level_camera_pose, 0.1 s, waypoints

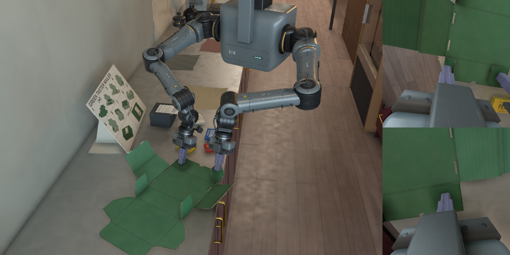R -83 1039 1317, -18 95 -25, -82 0 57, 0. L 70 992 1209, -17 95 -26, -82 0 57, 0. Base. Camera 1063, -2 55 84, 100 4 0
R479760579482595475418500557000 L518748552483595474418500557000 B500500500

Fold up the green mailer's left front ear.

R479760580482595474418500557000 L514751554482595474418500557000
